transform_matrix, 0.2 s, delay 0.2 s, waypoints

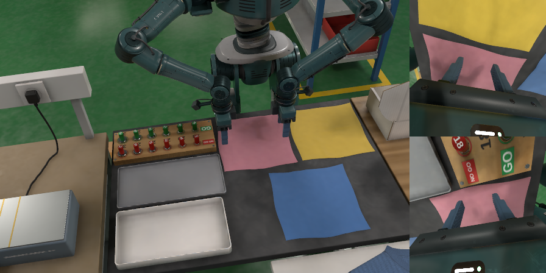R 343 -196 53, 0 0 -100, -100 4 0, 60. L 355 14 54, -1 1 -100, 100 -4 -1, 60. Base. Camera 1358 -334 1097, -70 5 -72, 15 99 -7
right matrix: -0.039 -0.999 -0.004 0.343 -0.999 0.039 0.003 -0.196 -0.003 0.004 -1.000 0.053; gripper: 0.060
left matrix: 0.044 0.999 -0.007 0.355 0.999 -0.044 0.007 0.014 0.007 -0.007 -1.000 0.054; gripper: 0.060
base: 0.000 0.000 0.000

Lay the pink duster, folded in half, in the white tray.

right matrix: -0.039 -0.999 -0.004 0.342 -0.999 0.039 0.004 -0.195 -0.003 0.004 -1.000 0.037
left matrix: 0.045 0.999 -0.005 0.354 0.999 -0.045 0.006 0.014 0.006 -0.006 -1.000 0.036
base: 0.000 0.000 -0.001
